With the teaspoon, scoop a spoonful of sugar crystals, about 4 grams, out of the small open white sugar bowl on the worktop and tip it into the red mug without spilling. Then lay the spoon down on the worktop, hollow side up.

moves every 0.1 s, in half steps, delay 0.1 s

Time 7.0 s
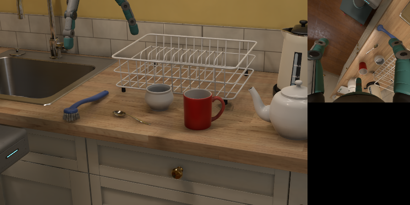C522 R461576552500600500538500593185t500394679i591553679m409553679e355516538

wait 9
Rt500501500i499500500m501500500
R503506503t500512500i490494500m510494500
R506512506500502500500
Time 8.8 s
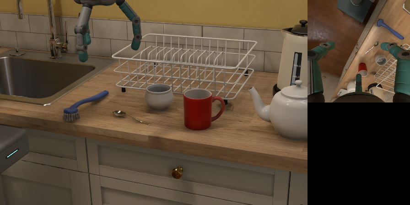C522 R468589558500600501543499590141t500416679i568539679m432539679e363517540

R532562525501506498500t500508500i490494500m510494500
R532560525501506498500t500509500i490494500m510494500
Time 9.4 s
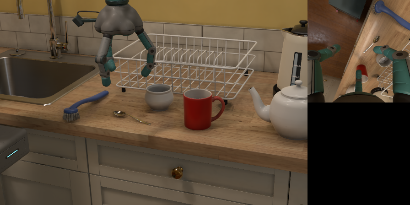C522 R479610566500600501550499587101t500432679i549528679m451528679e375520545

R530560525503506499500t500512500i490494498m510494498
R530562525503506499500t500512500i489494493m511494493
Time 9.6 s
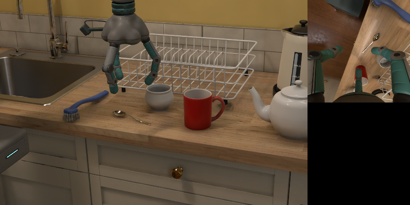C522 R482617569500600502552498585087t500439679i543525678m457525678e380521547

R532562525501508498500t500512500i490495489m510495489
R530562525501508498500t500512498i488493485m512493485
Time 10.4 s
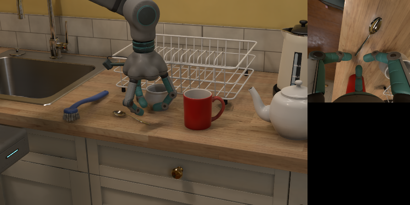C522 R493643577502600503558497581032t500471661i521512661m479512661e396529555

R500518500t500505500i499499500m501499500
R500510500t500504500
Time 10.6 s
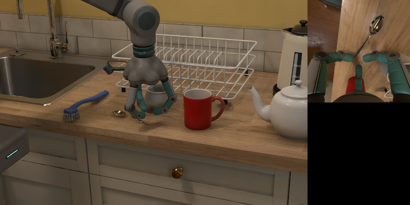C522 R493645578502600503558497581029t500474661i520512661m480512661e396530555

Ri498499499m501499499
Rt500503498i496498497m504498497
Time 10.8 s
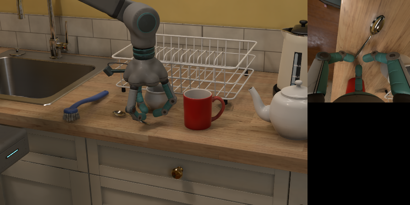C522 R493646578502600503558496581026t500477661i520511661m480511661e397530555

Rt500501500i500500501m500500501
Ri501501501m499501501
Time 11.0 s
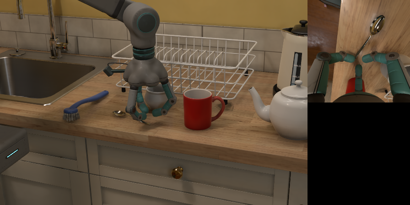C522 R493645578502600503558496581024t500478660i518511660m482511660e396530555

R500502500
R500510500
R499518497
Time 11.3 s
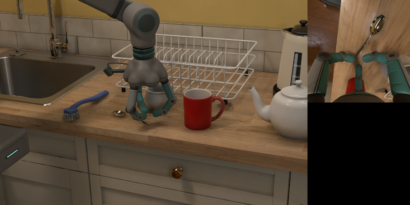C522 R493646578502600503558496581025t500478661i519511661m481511661e397530555

R499518497
R500516500
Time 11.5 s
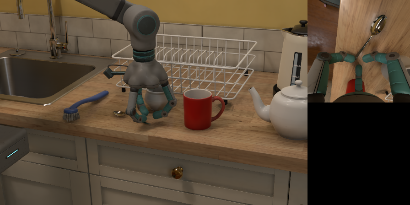C522 R493648577502600503558497581026t500478661i519512661m480512661e397531555

R502512501
R500508500
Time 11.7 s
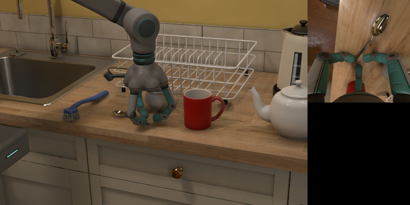C522 R493650577502600503558496581026t500478661i519512661m480512661e398531556

hold
hold
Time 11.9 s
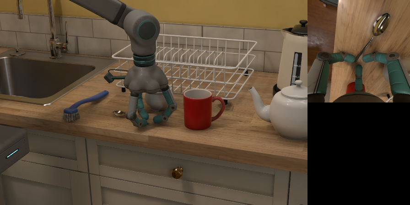C522 R493651577502600503558496581026t500478661i519512661m480512661e398531556

hold
Rt500505500i496497500m504497500
hold
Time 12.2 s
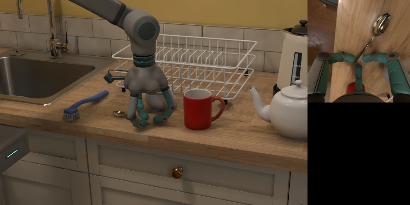C522 R493651577502600503558496581024t500479661i519511661m481511661e398531556

Rt500505500i496497500m504497500
Rt500504500i495497500m505498500
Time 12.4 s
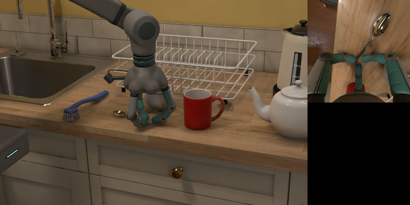C522 R493651577502600503558496581016t500483661i516509661m484509661e398531556

Rt500504500i495498500m505498500
Rt500505500i495497500m505497500
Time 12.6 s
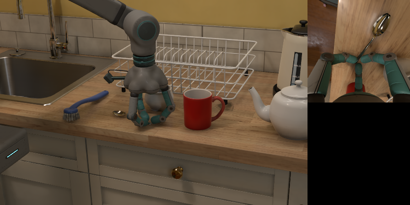C522 R493651577502600503558496581010t500485661i513507661m487508661e398531556

R500500500t500499500i495497500m499500500
R500502500i495496499
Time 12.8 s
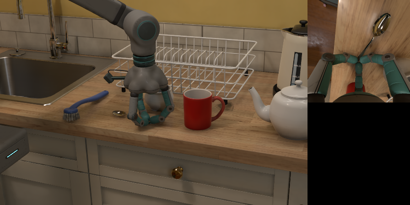C522 R493650577502600503558496581008t500485662i511507662m488507662e398531556

Ri495496499
Rt500503499i498498498m504498498
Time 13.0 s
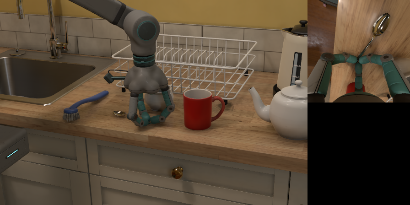C522 R493651577502600503558496581008t500484661i508506662m486508661e398531556

Rt500506497i496497495m507496496
R500504500t500508496i494496493m509495494
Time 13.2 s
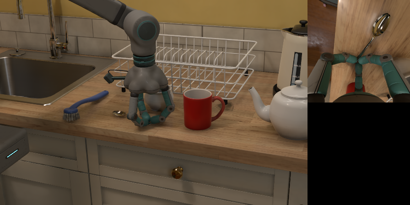C522 R493651577502600503558496581006t500485661i508506661m489507661e398531556

Ri494495494
R500502500
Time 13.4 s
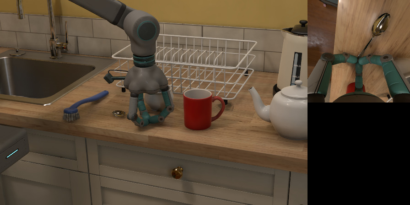C522 R493651577502600503558496581005t500485661i507506660m490507660e398531556

hold
hold
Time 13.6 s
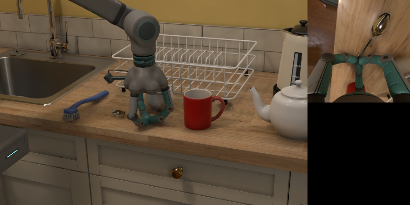C522 R493651577502600503558496581005t500485661i507506660m490507660e398531556

R500496500
R500486500
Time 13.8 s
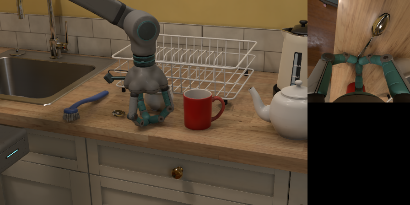C522 R493650577502600503558497581005t500485662i507506660m490507660e398531556

R503466503
R509444505497498497500
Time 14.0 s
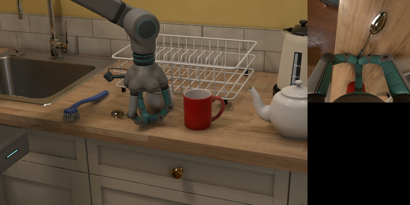C522 R493647577502600503558496581004t500485662i508505659m490505659e397530555

R516424509494496494500
R521412513490494491500
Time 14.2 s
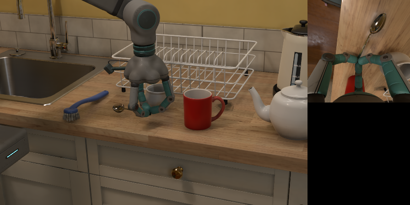C522 R495639578505600501557497582004t500485662i508504659m490505659e395529555

R526408517490492486500
R533410521487490483500
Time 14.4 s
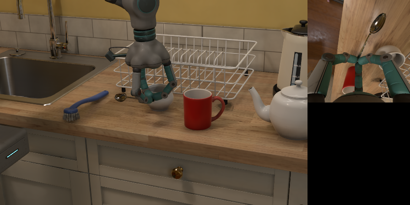C522 R498629580510599497555497584004t500485662i508504659m490505659e392527555

R541418528484490480500
R547426530482490477500i496497498m504498498
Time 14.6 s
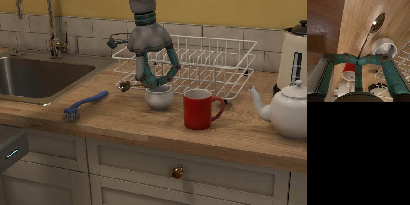C522 R503619583518598491551498586002t500486662i506504658m491505659e391527556

R546440532481490475500t500505496
R546452534482490473500
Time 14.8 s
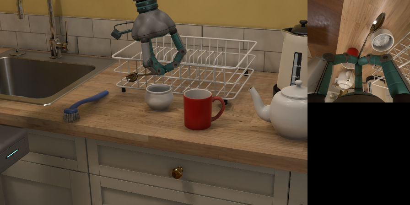C522 R508612586527595485548500588002t500486662i506504659m491504659e390527558

R545466536482488471500
R542474533482490471500m505498497
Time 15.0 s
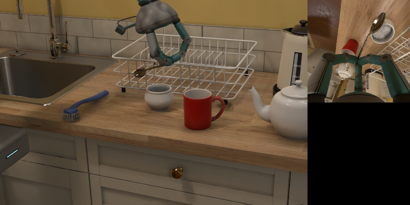C522 R514608590537591480544502590002t500486662i506504659m491504659e390527560

R534484532484490472500
R527492532485490470500
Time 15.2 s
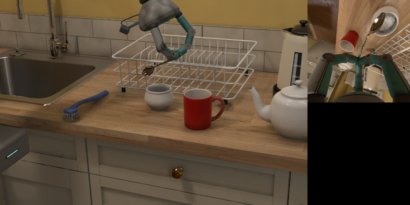C522 R518606593547585476541503591002t500486662i506504659m491504659e390528562

R521498532485488470500
R515504530485488470500
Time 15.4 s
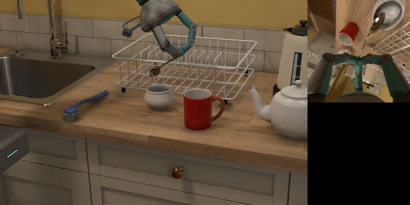C522 R521605597557577473538505593002t500486662i506504659m491504659e389528563

R508506526487488470500
R501514523490490473500
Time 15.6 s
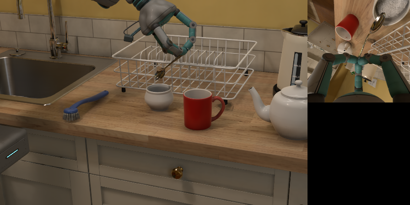C522 R522606599567569472534506594002t500486662i506504659m491504659e387528563

R497512516492492479500
R495510509496494486500
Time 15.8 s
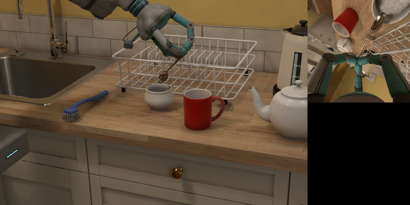C522 R522607601573562471532506595002t500486662i506504659m491504659e386529563

R496504505498496493500
R500502500
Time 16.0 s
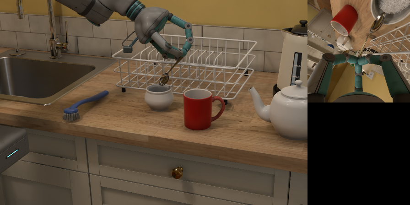C522 R522607602575560472531506595002t500486662i506504659m491504659e386529563

hold
hold
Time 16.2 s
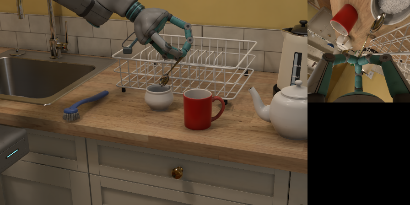C522 R522607602575560472530506595002t500486662i506504659m491504659e386529563

R495500496503502505500
R489500490504502512500
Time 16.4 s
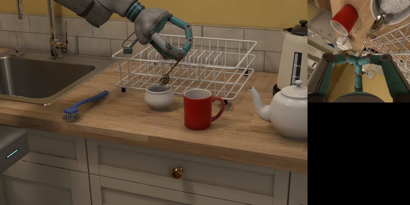C522 R522608602574561472531506595002t500486662i506504659m491504659e386529562

R480500483506502521500
R472504476510504528500
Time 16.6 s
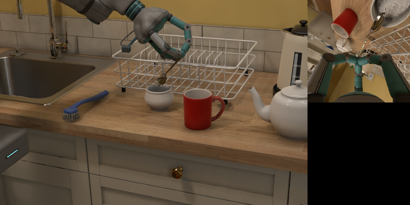C522 R520608600569567473531506595002t500486662i506504659m491504659e385528561

R468512475510506533500
R467518472510506535500
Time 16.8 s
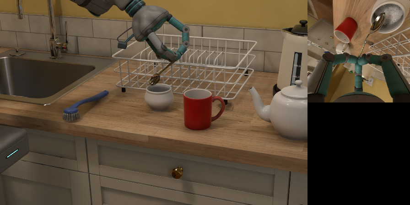C522 R516609597561576475532506595001t500486662i506504659m491504659e384526560

R465528472511506537500
R463536471511506535500
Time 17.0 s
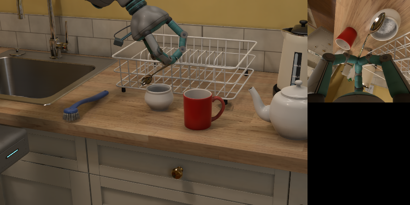C522 R511613594549584477533506594001t500486662i506504659m491504659e385526560

R461544470511508535500
R461548470511508535500
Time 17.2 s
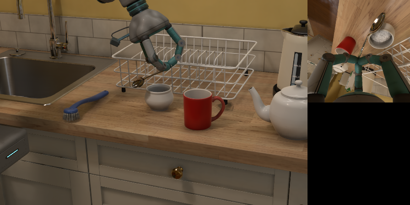C522 R507618591538591480535506594001t500486662i506504659m491504659e387526559

R461554470511506535500
R459558470511506535500
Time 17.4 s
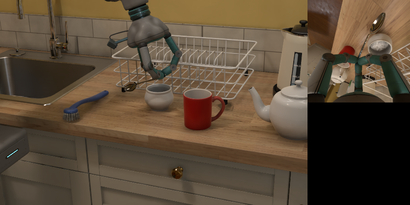C522 R502624588525595484536506593001t500486662i506504659m491504659e389527559

R459562470511506535500
R459568470511506535500
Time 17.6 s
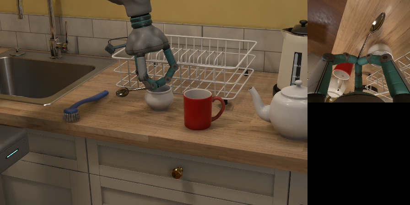C522 R497631585512599488537507593001t500486662i506504659m491504659e392528559

R461576470510506533500
R468580475510506528500
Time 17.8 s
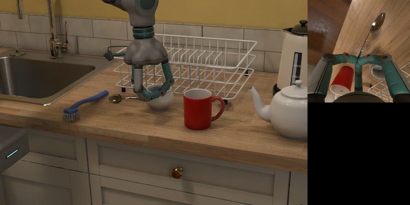C522 R492639582499600492538508592001t500486662i506504659m491504659e397531559

R480562485505502516500
R493538496502500507500
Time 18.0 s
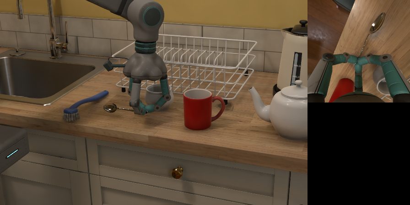C522 R489647580492600494539508592001t500486662i506504659m491504659e400533559

R500518500
R501510498
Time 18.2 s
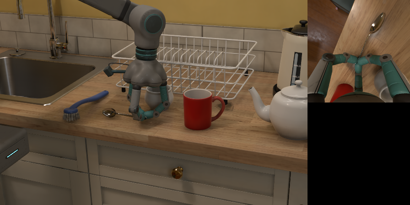C522 R489649580491599495539509592001t500486662i506504659m491504659e402534559

R500504500
hold
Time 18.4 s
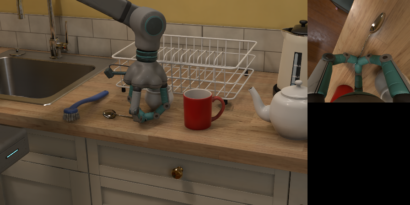C522 R489650580491599495539508592001t500486662i506504659m491504659e402534559

hold
hold
Rt500503498i498499499m502499499
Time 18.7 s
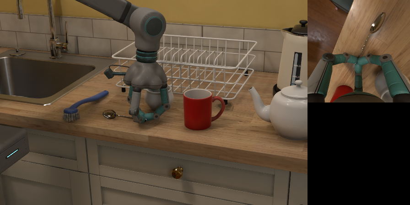C522 R489650580491599494539509592001t500486662i506504659m491504659e402534559

Rt500500499i499500500m501500500
Rt500498500i502501500m498501500
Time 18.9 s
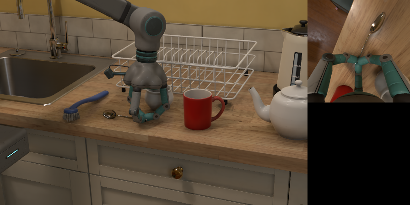C522 R489650580491599494539509592002t500486662i507504659m491504660e402534559

Rt500496500i504502500m496502500
Rt500490499i511506500m491505500
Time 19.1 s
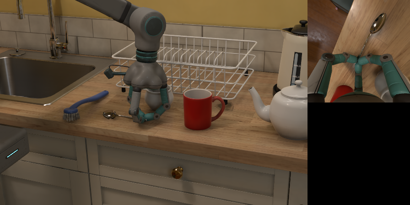C522 R489650580491599494539509592006t500484662i508505659m489505660e402534559

Ri511506501m492505501
Rt500496499m494504501
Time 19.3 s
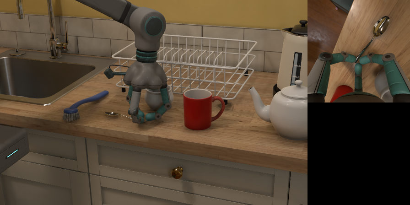C522 R489650580491599494539509592021t500476662i516509659m483509660e402534559

Rt500501499
R500498500i502501501
